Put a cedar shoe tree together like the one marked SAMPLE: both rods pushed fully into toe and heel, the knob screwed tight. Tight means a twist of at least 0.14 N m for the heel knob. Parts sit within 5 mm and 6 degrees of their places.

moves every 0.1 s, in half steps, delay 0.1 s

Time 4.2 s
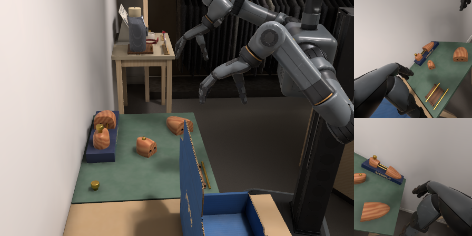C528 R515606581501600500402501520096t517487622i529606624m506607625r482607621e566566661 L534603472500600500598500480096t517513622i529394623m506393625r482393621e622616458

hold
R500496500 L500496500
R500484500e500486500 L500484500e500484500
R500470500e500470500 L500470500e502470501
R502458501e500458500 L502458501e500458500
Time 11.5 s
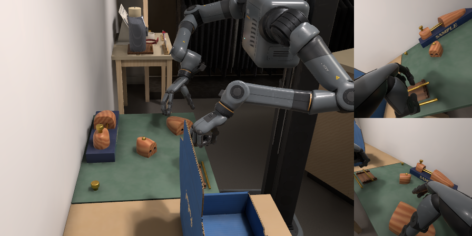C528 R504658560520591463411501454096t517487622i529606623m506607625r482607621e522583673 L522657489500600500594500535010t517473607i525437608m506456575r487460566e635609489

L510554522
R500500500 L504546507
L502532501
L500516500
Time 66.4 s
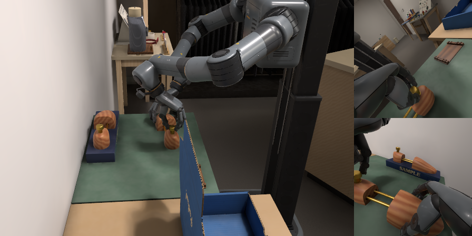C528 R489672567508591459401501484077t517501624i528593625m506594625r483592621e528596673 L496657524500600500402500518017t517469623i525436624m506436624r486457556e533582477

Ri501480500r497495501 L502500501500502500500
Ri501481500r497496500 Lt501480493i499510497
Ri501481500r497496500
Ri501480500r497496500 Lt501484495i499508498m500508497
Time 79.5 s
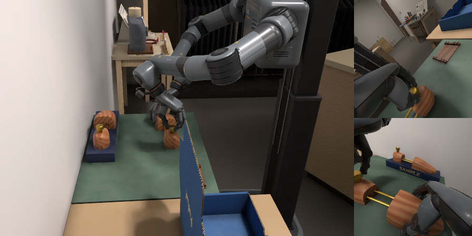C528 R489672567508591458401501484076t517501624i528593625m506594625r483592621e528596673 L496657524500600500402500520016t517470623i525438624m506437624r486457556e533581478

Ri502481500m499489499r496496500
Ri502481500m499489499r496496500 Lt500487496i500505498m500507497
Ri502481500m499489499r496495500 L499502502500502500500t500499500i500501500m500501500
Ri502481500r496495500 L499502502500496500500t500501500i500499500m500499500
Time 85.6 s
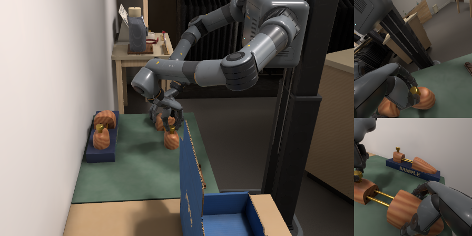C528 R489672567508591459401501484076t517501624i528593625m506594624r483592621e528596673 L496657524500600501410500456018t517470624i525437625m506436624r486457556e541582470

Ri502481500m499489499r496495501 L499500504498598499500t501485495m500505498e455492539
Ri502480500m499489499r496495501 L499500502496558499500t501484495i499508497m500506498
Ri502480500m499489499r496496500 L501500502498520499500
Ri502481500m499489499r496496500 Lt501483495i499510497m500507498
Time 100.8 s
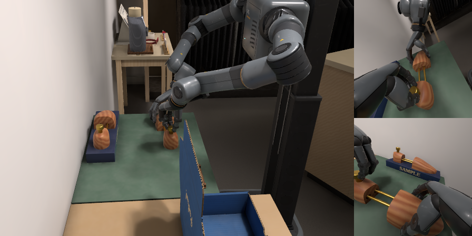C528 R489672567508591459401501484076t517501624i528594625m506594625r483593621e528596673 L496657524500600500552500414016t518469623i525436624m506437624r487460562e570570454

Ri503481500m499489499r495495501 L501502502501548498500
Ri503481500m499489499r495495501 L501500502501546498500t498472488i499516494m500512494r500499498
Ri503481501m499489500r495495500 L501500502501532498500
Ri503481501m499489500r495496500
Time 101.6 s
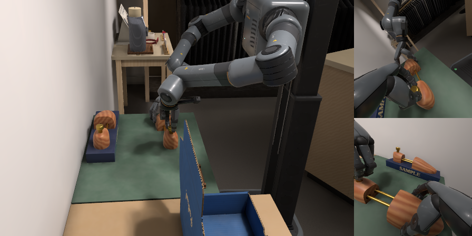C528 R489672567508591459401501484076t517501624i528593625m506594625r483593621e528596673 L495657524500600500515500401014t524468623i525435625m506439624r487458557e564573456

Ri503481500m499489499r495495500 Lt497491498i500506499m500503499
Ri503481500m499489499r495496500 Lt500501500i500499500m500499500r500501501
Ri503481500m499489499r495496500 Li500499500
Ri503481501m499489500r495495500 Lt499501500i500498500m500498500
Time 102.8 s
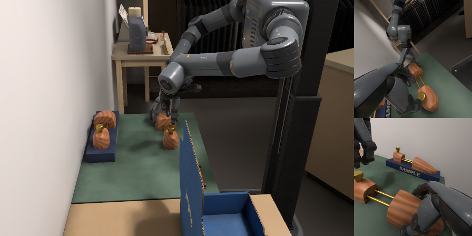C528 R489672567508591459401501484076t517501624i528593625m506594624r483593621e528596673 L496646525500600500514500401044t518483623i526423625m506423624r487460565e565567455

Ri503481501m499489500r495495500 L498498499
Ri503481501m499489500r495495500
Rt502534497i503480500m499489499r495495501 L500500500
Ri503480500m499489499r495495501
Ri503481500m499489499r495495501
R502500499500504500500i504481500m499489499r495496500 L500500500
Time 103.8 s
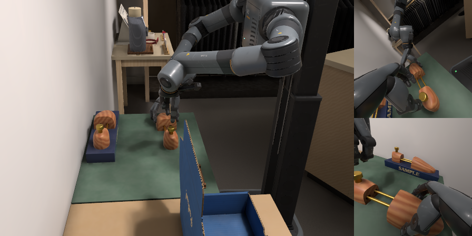C528 R490672567506591458401501487076t517501624i528593625m506594625r483593621e529597673 L496645525500600500514500401043t517483623i526424625m506423624r487460566e566566455

Ri504481500m499489499r495495500
R501502496i504480500m499488499r495495501
Ri504480500m499489499r495495501
Ri504481501m499489500r495495501
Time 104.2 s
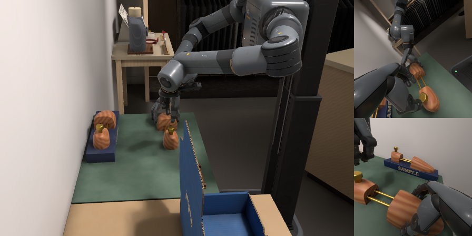C528 R491672567506591458401501489076t517501624i528593625m506594625r483593621e529598672 L496645525500600500514500401043t517483623i526424625m506423624r487460566e566566455

Ri504481501m499489500r495496500
Rt502528499i502484501m499491500r497497500 Lt500503500i500497500m500498500
R500502500t501510501i502494501m500496500r498499500 L498494493500492500500t500509500i501492500m500492500
Rt500499500i500500499m500500499r500500501 L494488486500482500500t500514500i501487500m500487500
Rt500499500i500501500m500501500r500501500 L493484481500474500500t500515500i501485500m500485500
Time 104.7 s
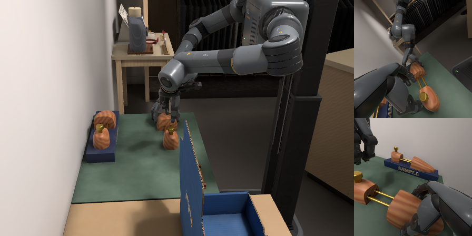C528 R491672567506591458401501489078t517500624i528594625m506594625r483593621e529598672 L495644524500600500519500402053t517488623i527418625m506418624r487460566e566566455

Rt500499500i500502500m500502500r500502500 L492482477500470500500
Rt500499500i500502500m500502500r500503500 L491480474500468500500
R500496500t500495500i500504500m500505500r500505500 L489478474500466500500t500502500
R500488500t500494500i501506500m500506500r499506500 L489478474500466500500
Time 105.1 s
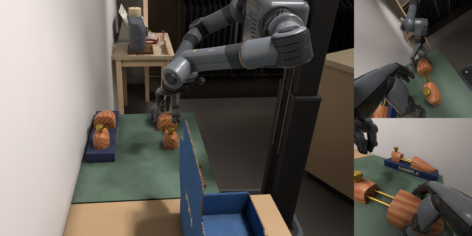C528 R491673567506591458401501489083t517497623i528597624m506597624r483596622e529598672 L493640519500600500541500409078t517501623i528406625m506406624r487460566e571560454

R500478500i500504500m500504500 L491478474500466500500
R500462500 L490480476500470500500
R499444502 L492482479500472500500
R508430509 L494486479499474502500
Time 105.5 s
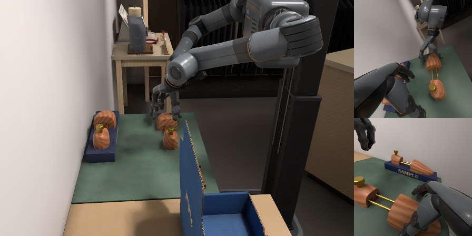C528 R491666567506591458401501489094t517492623i529601625m506602625r483601622e529596673 L491635513501600500561500421079t517501623i528405625m506406624r487460566e575553454

R520422518 L495488482499478502500
R533430531 L496490486500484500500
R540444541 L497492491500488500500
R540456541 L497494495500492500500
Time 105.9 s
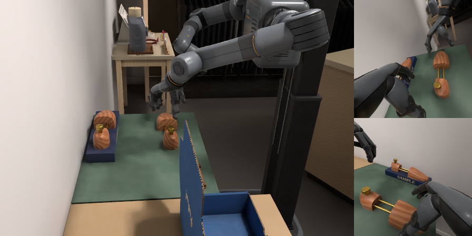C528 R496651572505591458401501489094t517492623i529602625m506602624r483601622e529587680 L490633510500600500573500431079t517501623i528405625m506406624r487460566e578549454

R537466536
R531474530
R523482521
R513490512
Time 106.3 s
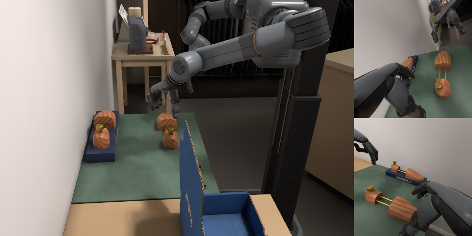C528 R503643579505591458401501489094t517492623i529602625m506602624r483601622e535581689 L490633509501600500574500433079t517501623i528405625m506406624r487460566e579549454

R505496506
hold
hold
hold
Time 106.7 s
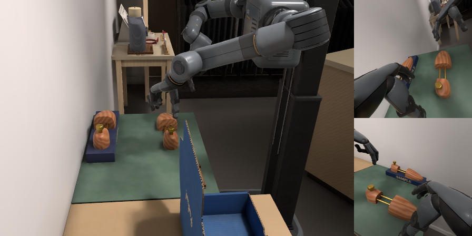C528 R504642580506591458401501489094t517492623i529602625m506602624r483601622e536579690 L490633509500600500574500433079t517501623i528405625m506406624r487460566e579549454

hold
hold
hold
hold
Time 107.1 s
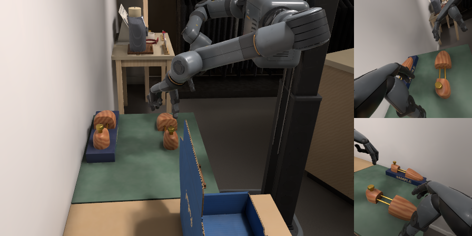C528 R504642580506591458401501489094t517492623i529602625m506602624r483601622e536579690 L490633509500600500574500433079t517501623i528405625m506406624r487460566e579549454

hold
hold
hold
hold
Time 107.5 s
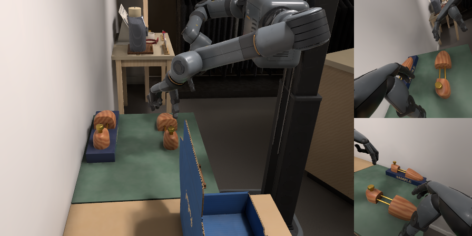C528 R504642580506591458401501489094t517492623i529602625m506602624r483601622e536579690 L490633509500600500574500433079t517501623i528405625m506406624r487460566e579549454

done
